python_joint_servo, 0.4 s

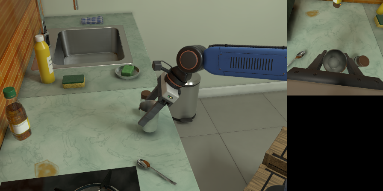R joints 78 -15 115 20 50 145, 448 -572 76, 35 -45 -82, -78 -62 0, 71. Camera 1076 -54 725, -64 -52 -57, -64 77 0
arm.servo_j([1.363, -0.254, 2.004, 0.341, 0.864, 2.525])
arm.gripper.move(0.071)

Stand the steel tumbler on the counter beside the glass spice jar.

arm.servo_j([1.366, -0.257, 2.044, 0.351, 0.833, 2.506])
arm.gripper.move(0.094)
